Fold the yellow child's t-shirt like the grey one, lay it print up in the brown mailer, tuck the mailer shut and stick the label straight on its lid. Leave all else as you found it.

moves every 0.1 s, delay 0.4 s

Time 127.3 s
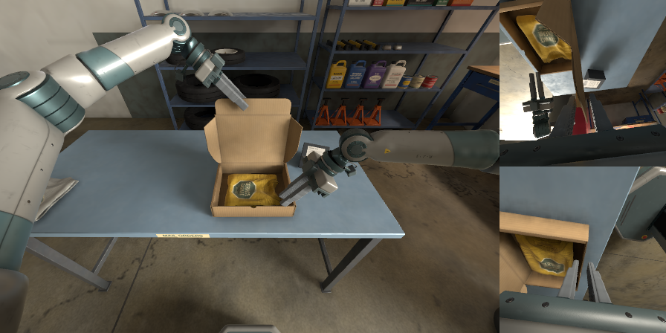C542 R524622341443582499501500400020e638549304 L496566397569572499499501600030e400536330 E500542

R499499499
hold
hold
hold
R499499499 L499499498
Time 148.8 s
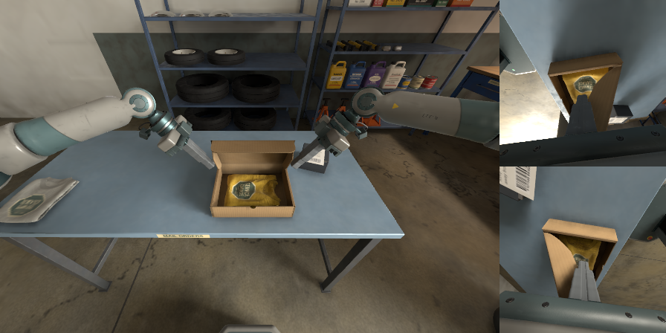C542 R535604364443582502501503400000e637543305 L467604363557582504499496600000e363559307 E500542

R499510492509500500500 L500510493509500500500
R499510493508499500500 L501510493509501500500
R499511493508499500500 L501511493509501500500
R500511493509500501500 L501511493508500500500
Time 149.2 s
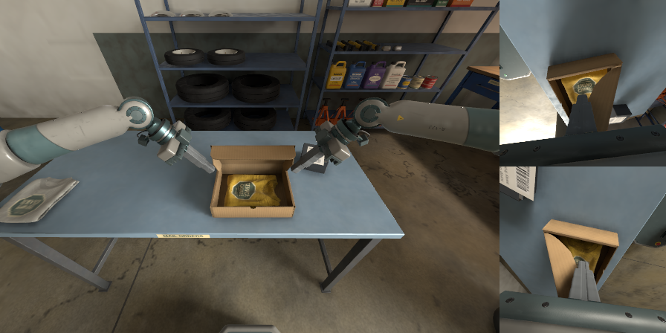C542 R536607362443582510500512401000e640544302 L467607361557582510499488599000e361560305 E500542

R500510494508500501500 L500510494507500500500
R499508494507500501500 L501508495506500500500
R499506496505500500500 L501506495505500500500
R499505496504500500500 L501505497504500500500
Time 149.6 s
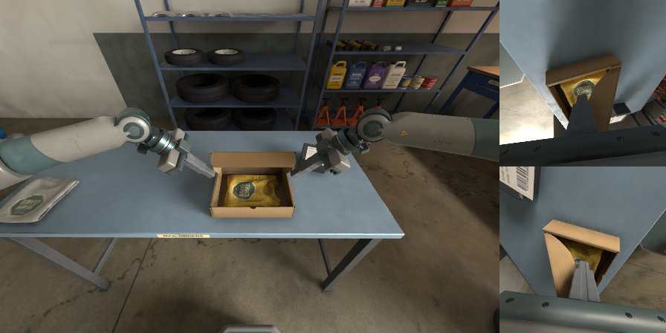C542 R535611360443580517501522402000e642546299 L467611359557580519499478597000e358562301 E500542

hold
L500501499
hold
hold
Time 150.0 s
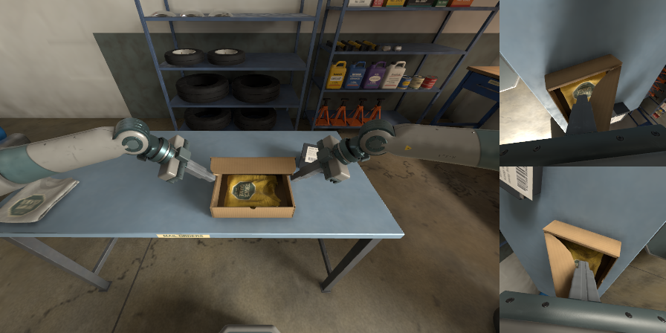C542 R535614359442578524500529404000e645548296 L467614358557579525499471596000e356564299 E500542

hold
R507494499501497499510 L493495499502503500510
R514490499502494499508 L486490499503506501508
R521486499504491499500e508495487 L479486499503509501500
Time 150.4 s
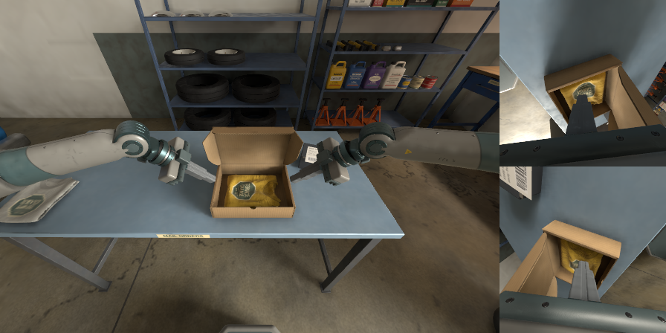C542 R535614358442578525500531405000e645548296 L467614358557578526499470595000e355565298 E500542

R523484499504489499500e509495486 L477484499504510501503
R523483500504488498500e509498487 L477483500504511502500
R522482502505488498504e507498489 L478482501505512502506
R519483503505487498500e504500494 L480483504505513502500
R516483505505487498506 L482484505505514502506
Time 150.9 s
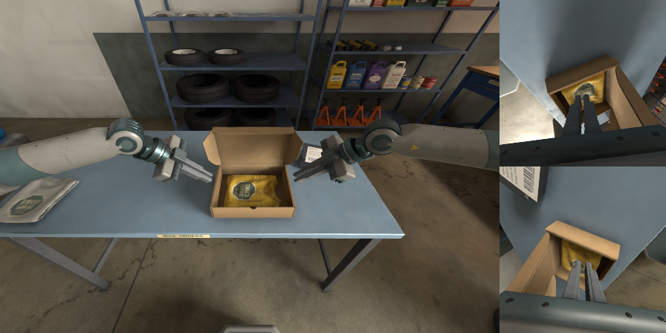C542 R539612358442578523506532406010e647548293 L464612358557578524504467594006e353563296 E500542

R514484510505486498500 L483483511505514502500
R513484516505486498506 L484483516505514502506
R512484524506485497500 L485484523505514503500
R511484529506485497507 L487484528506515503506
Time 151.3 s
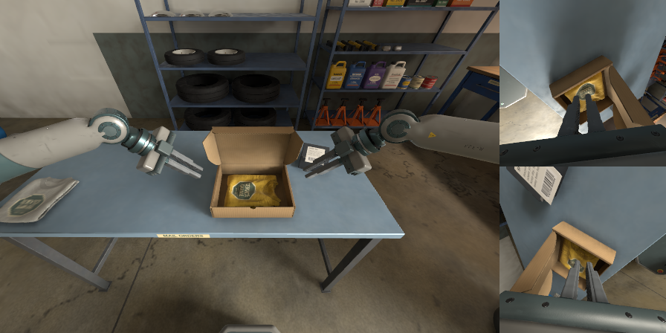C542 R547606359440578519521538410019e650547289 L455606359559578520520462590020e350561291 E500542

R509485533506485497500 L488485532506515503500
R508486535506485498506 L489486534506515502506
R506486534506485498500 L492487533506515502500e521495526
R505487532506485497506 L494487531506515502506
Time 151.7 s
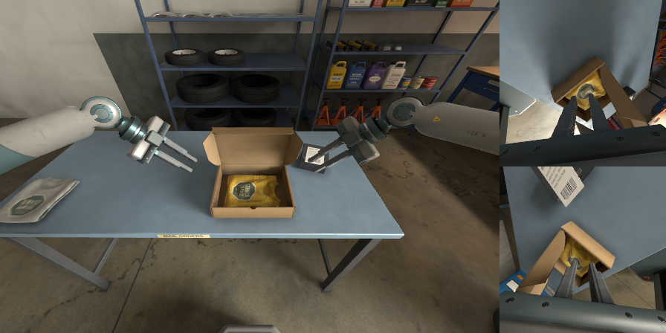C542 R551602364439578514535542416025e649547291 L450602364560579515533458585026e351560293 E500542

R501488529506485497500e474494529 L498488529506515503500
R497489526506485497505 L503489526506515503506
R489490524506485498500 L511490524506514503500
R482491522506486498505 L518491521506513502505
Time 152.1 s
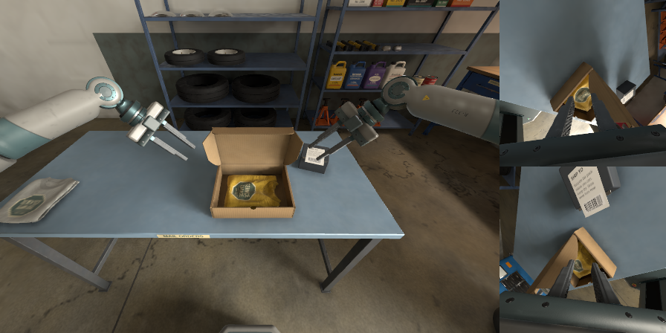C542 R554597375439579508550546427038e643547299 L447597375560579510548454574038e357559300 E500542

R477493517506487498500 L524493517506513502500
R474495512505488498500 L526496511505512502500
R473498504504492498500 L527499503504508502500
R473502497 L527502497502504501500
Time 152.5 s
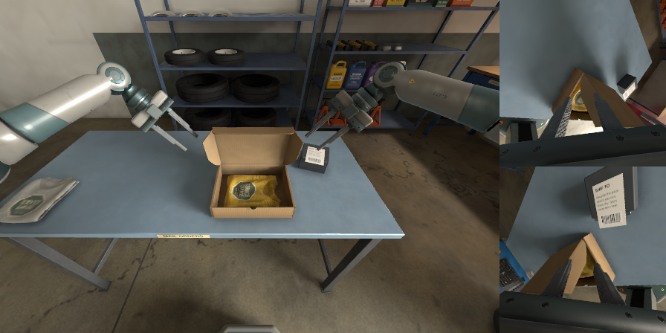C542 R553593385441581503563549440049e634545308 L447593384559581505562451561050e365557309 E500542

R474506491 L526505490
R475508487501499500500 L525507487e506504504
R482506490 L517506489e504503503
Le502499502
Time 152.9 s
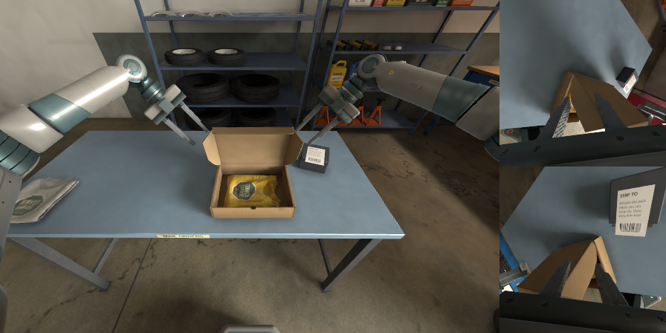C543 R545592390442582499572550452054e625544315 L455592389558582501571449549055e374556316 E500542

Re496501503
Re497500502 L500499499e503501502
hold
hold
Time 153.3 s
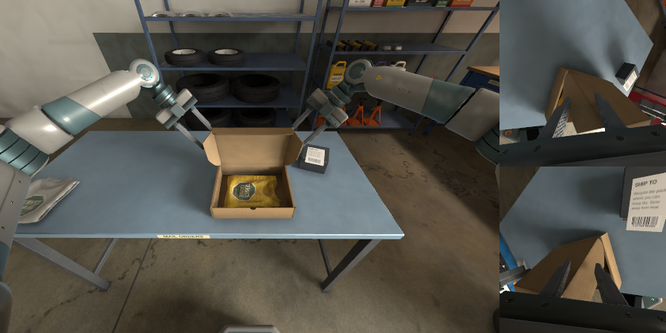C543 R537595387443582499573550454054e624545317 L463595386557582501572450548055e375557318 E500542

hold
hold
hold
hold
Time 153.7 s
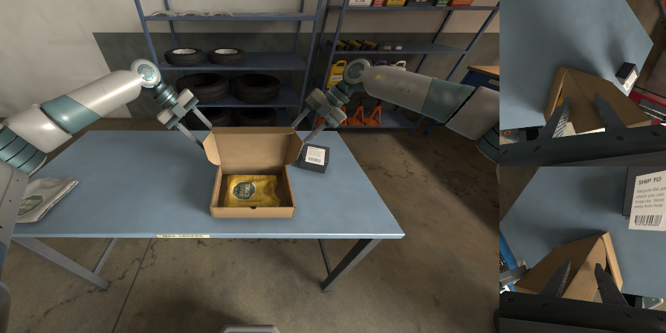C543 R536594387443582499573551454054e624544317 L464594386557582501571449548055e375556318 E500542

hold
R501499498
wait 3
R498500495 L503500495
R497501492 L505501492
R495501490 L507502490
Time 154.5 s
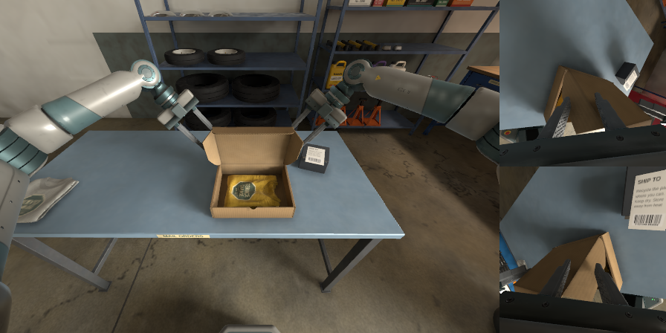C543 R537594387443582499573551454054e624544317 L464594386557582501571449548055e375556318 E500542

R494501491 L507501491
R493501491 L507501491
R493502490 L507502490
R493503488 L508503489
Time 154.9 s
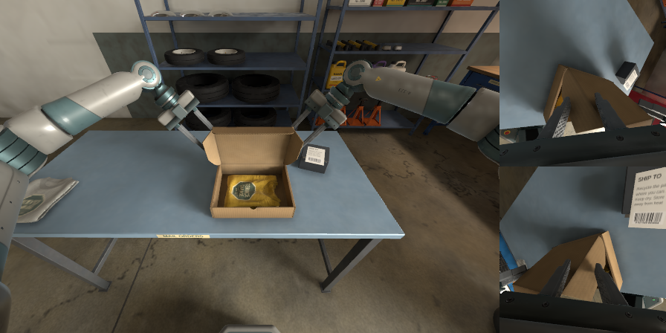C543 R536595385443582499573551454054e624544316 L465595384557582501571449548055e375556318 E500542

R493503487 L508503488
R492503487 L508503487
R492504487 L507504487
R493505487 L507504487
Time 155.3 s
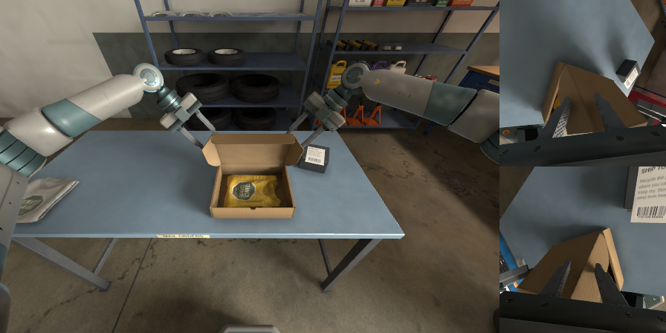C543 R534596382443582499573551454054e625544316 L467596381557582501571449548055e375557317 E500542

R493505487 L507505488
R494505488 L506505488
R495505488 L506505488
R496505488e501499499 L504505488
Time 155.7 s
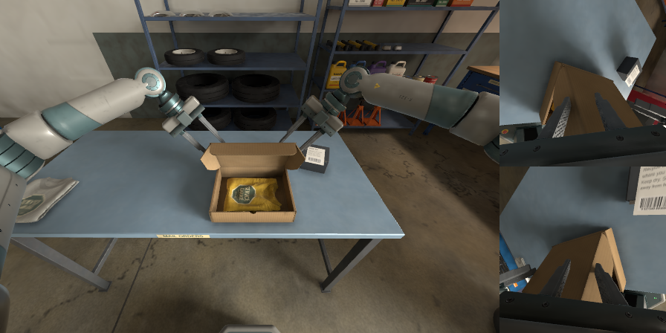C543 R531597378443582499573551455054e627545315 L470597377557582501571449548055e373558316 E500542

R497506488e502499498 L503506488
R498507487e504503497 L502507487
R499508486e504504497 L501508486
R499509487e504505497 L501508487
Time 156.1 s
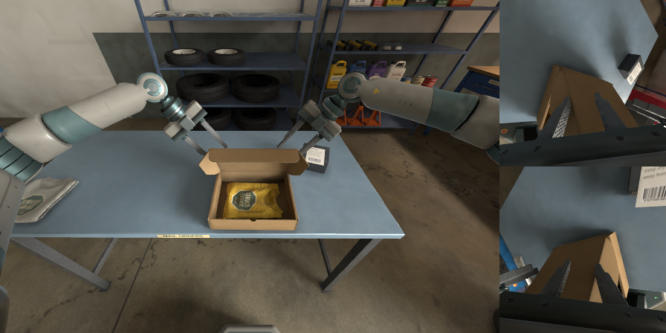C543 R530599375443582499573551454054e627546314 L472599374557582501571449548055e373559316 E500542

R500508488 L500508488
R500507490 L500508490
R499507492 L500507492
R499505494 L501506493
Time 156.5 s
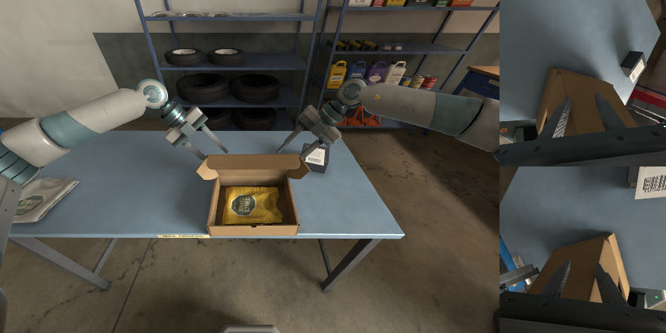C542 R529601371443582499573551454054e629545313 L472602370557582501571449548055e371560314 E500542

R500502495
R500501496 L500501496
hold
hold
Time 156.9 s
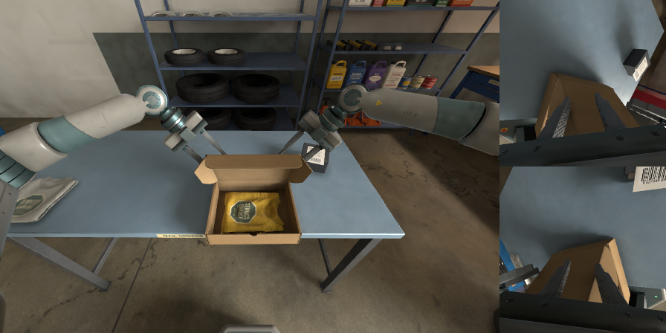C542 R529604368443582499573551454054e631546311 L473604367557582501571449548055e369562313 E500542

hold
hold
hold
hold
L501499498
